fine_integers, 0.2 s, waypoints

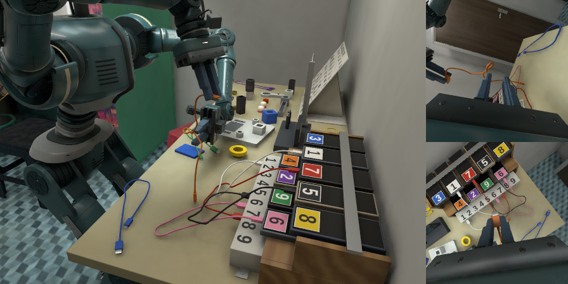R 450 -130 287, 38 -17 -91, -40 -92 1, 15. L 376 -41 128, -7 -100 2, -5 -2 -100, 25. Base. Camera 661 -769 503, -28 85 -45, 95 31 1
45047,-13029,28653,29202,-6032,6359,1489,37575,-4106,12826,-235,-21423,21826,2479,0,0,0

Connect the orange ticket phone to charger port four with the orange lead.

44948,-12884,29738,29648,-4642,6528,35,37814,-4190,12658,1330,-21324,20899,2478,15,1,0
